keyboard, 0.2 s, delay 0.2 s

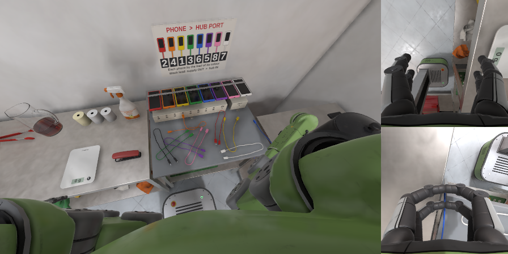R 525 717 276, 8 98 -17, -90 0 -43, 0, tips 19 -3 131, 18 5 131, -18 6 131, -18 -6 131. L -572 651 -45, 0 100 0, -17 0 98, 126, tips 18 74 147, 18 -74 147, -18 -74 147, -18 74 147. Base. Camera 741, 0 85 53, 100 0 0

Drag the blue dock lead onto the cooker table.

R> a2 r29 s18 i1 q2 l2
